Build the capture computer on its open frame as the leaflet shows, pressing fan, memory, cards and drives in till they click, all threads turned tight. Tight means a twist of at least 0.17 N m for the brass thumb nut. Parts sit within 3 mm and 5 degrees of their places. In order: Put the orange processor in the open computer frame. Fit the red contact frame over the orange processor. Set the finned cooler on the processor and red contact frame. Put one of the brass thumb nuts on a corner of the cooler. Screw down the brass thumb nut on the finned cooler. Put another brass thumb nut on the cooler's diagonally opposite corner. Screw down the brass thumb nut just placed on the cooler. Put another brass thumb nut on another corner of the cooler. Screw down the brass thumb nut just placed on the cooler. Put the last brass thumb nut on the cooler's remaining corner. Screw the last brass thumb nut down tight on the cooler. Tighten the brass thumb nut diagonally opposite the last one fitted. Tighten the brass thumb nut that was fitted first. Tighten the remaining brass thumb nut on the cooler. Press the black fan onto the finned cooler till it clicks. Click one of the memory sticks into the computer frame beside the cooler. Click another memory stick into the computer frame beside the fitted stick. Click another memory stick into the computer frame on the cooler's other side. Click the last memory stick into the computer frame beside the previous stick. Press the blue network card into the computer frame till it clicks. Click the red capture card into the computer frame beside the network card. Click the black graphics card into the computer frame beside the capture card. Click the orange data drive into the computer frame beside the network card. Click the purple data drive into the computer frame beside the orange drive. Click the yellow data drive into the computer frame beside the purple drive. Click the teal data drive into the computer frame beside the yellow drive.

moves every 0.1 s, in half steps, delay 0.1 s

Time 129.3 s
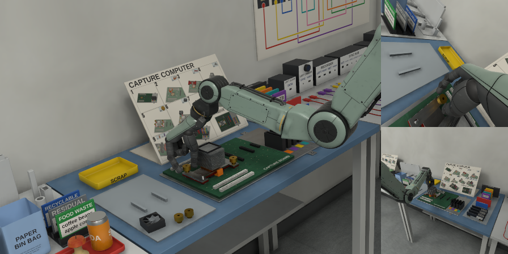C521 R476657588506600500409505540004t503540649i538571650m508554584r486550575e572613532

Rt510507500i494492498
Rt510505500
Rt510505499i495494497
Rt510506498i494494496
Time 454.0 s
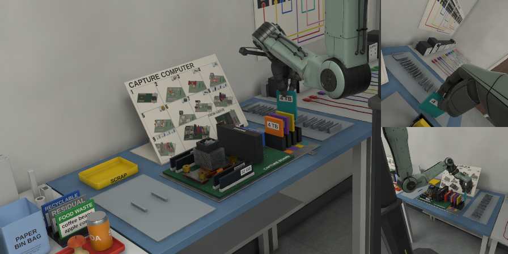C521 R565626649506599509564489576005t519543648i531566650m508567650r487552567e582587541

R500508472497520500500
R500520484497510500500
R500516494497504500500
hold
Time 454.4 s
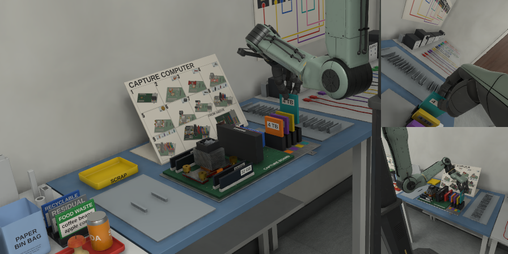C521 R565628642507599508575489565005t519543648i531566650m508567650r487552567e583587540

hold
R502504501498504499500
R503510503498506499500
R502514504500504500500
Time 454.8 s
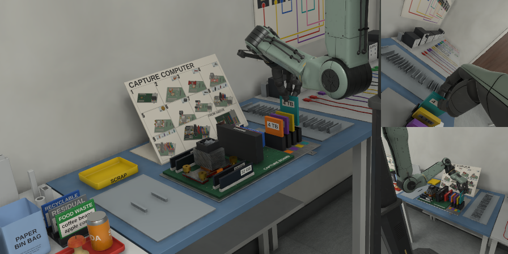C521 R565629642507599507576490564005t519543648i531566650m508567650r487552567e582587541

R500516503
R500522500
R500530497
R501536498
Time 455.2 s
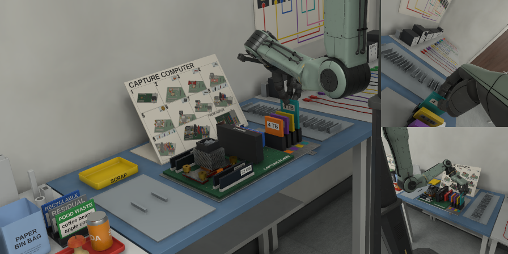C521 R565633643508599507578490562005t519543648i531566650m508567650r487552567e582587542

R500536500
R500522500
hold
hold
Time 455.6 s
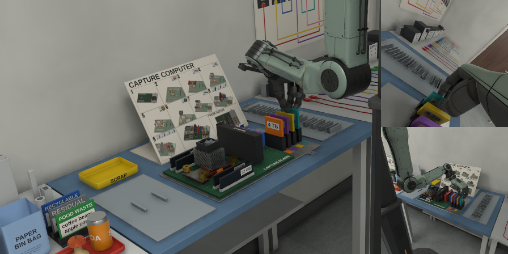C521 R565640643508599507578490562005t519543648i531566650m508567650r487552567e582587541

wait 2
Rt501512497i499494498m500495498
Rt500504499i500498499m500498499
Rt500499500i500501500m500501500
hold
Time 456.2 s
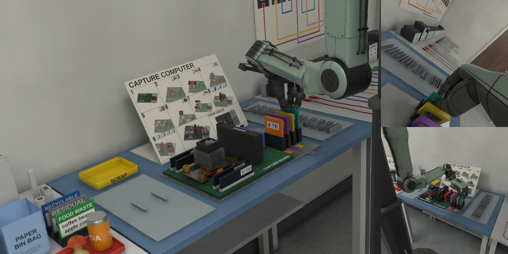C521 R565639643508599507578490562005t519542649i531566650m508567650r487552567e582587541

Rt500499500i500501500m500501500
Ri500501500
Rt500497500i500503500m500503500
Rt500496500i499503500
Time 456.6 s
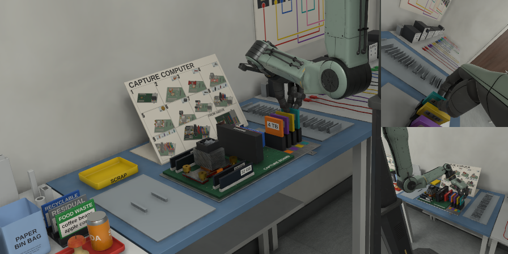C521 R566639643508599507578490562008t519541649i531568651m508569650r487552567e582587541

Ri500501500
R500500500t500495500
hold
hold
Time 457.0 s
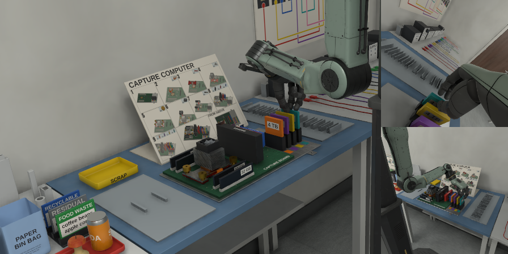C521 R566639643508599507578490562012t519540647i531570651m508572650r487552567e582587541

R498498499t500495501m500499500
R498496499
R498494499
R497492497499496502500t500495502
R497490497496492502500t500498501i499496499m500498499r500496513
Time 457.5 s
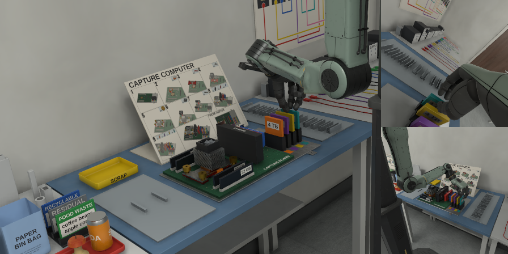C521 R565638643507599507577490563013t520538648i531570651m508571650r487552567e582587541

R498492499t500503501i499493500m500494500
R498494499t500505500m500495500r500498510
Rt500506500i500495500m500495500
R500500500t500506500i500497499m500495500
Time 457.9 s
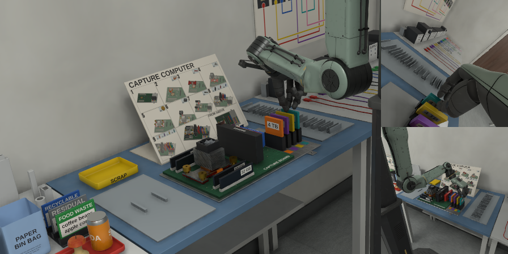C521 R565637642507600505575492565005t520541649i531564651m508566650r487548580e582587541

R500504500t500505500
R500506500t500506500m500498500
R500510500t500502500
R500514500t500505498i500498499m500498499r500500499
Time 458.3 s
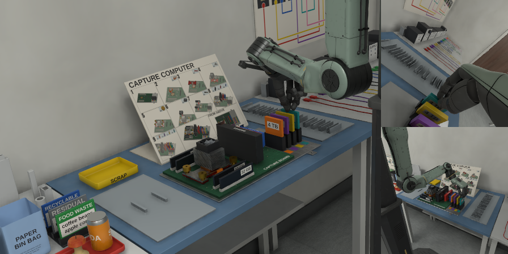C521 R565638642507600505575491565000t520547649i531562650m508561649r487548580e582587541

R500520500t501510496i499495498m500497498r500500497
R498522499t501515494i498493497m500494497r500500496
R497522497t501515495m500495499r500500496
Rr500500496
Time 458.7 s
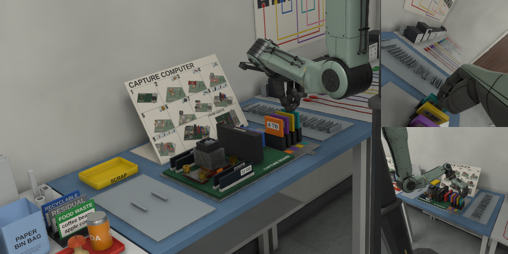C521 R565639642507600506575491565000t520549648i530560649m508559647r487548576e582586541

Rr500500497
Rr500500497
R498518499r500501497
R498508499
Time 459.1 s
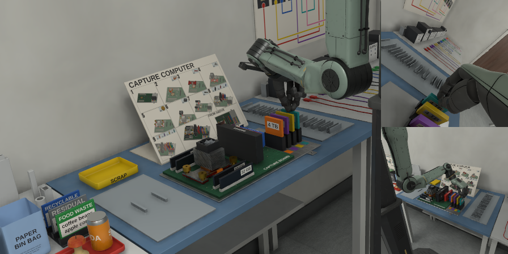C521 R565638642507600506575491565000t520549648i530560649m508559647r487548572e582587541

R498496499r500501497
R498488499
R500484500r500501498
Rr500502499
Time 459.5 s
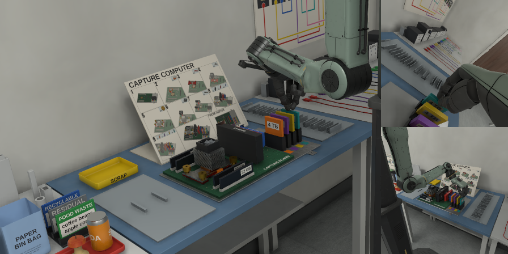C521 R565637642507600505575492565000t520550648i530560649m508559649r487550569e582587541

R500496500r500502499
hold
hold
R503494503t501513495m499496498
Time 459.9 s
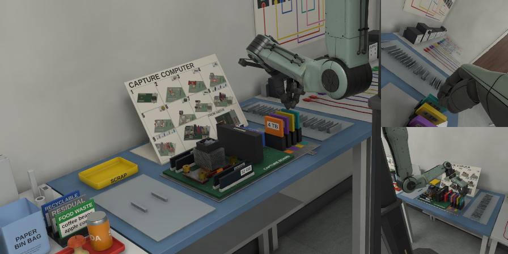C521 R565636642507600505575492565000t520550648i530560649m508559649r487552568e582587541

R508486506t501504498i500502500m500504500r500499502
R511480509t500487500i502516501m501518501r500499506
R514478512t500475501i503527502m501525502r500497511
R517474514t499475501i500521500m500523501r500497508
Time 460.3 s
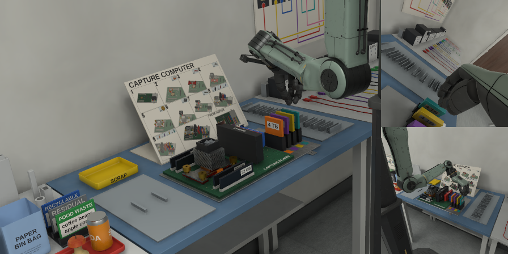C521 R567633644507600505575492565006t520544648i531569650m509570649r487550572e582587541

R519468518i499513499r500499506
R521464518r500500502
R521462518
R521464518
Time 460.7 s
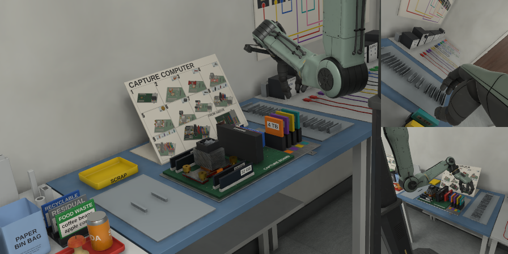C521 R571625648506600505575492565045t519524648i531588649m509588650r487548580e581587543

R520464520
R520468517
R518470515
R515474513
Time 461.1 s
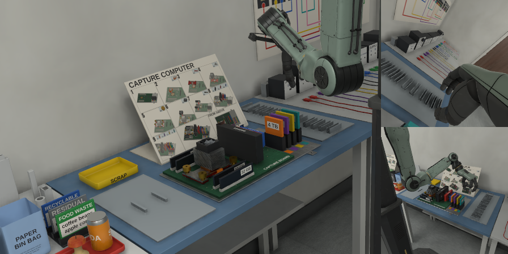C521 R576618652506600505576492565046t519524648i531588649m508588650r487548580e580586547

R512480510
R508488506
R503492505
hold
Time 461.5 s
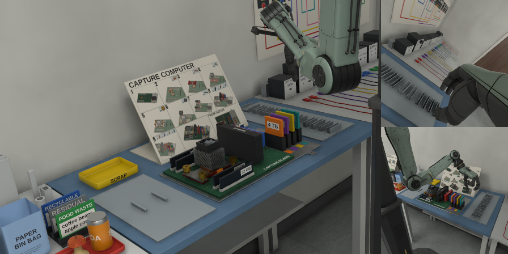C521 R578614654506600505575492565046t519524648i531588649m509588650r487548580e579586550

R502498501
hold
hold
hold
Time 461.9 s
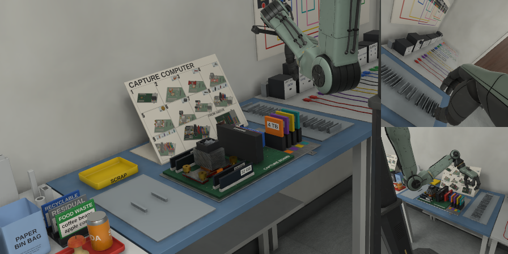C521 R578613654507600505575492565046t519524648i531588649m508588650r487548580e579586550

hold
hold
hold
hold
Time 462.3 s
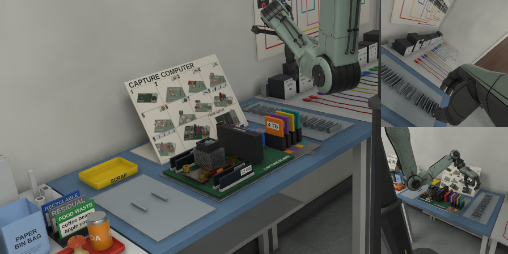C521 R578613654507600505575492565046t519524648i531588649m508588650r487548580e579586550

done
